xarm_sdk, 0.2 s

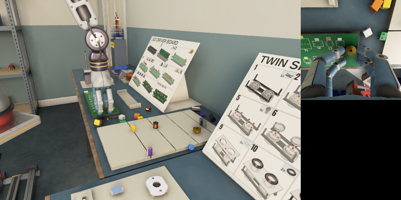R 533 -292 35, 0 -1 -100, -71 -70 0, 28, tips 18 -22 146, 18 22 147, -18 21 146, -18 -21 147. Base. Camera -45 -692 339, 87 32 -37, 35 -94 0
arm.set_servo_cartesian([532.6, -291.6, 35.4, 179.8, -0.4, -45.5])
arm.set_gripper_position(189)
arm.move_thumb(18.2, -21.8, 146.4)
arm.move_index(18.4, 22.2, 146.9)
arm.move_middle(-18.4, 21.0, 146.1)
arm.move_ring(-18.4, -21.0, 146.6)
base.move(0.0, 0.0, 0.0)

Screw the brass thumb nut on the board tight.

arm.set_servo_cartesian([527.9, -300.1, 35.4, 179.7, -0.2, -15.5])
arm.set_gripper_position(188)
arm.move_thumb(18.1, -21.9, 146.4)
arm.move_index(18.4, 22.1, 147.0)
arm.move_middle(-18.4, 20.6, 146.1)
arm.move_ring(-18.4, -20.9, 146.6)
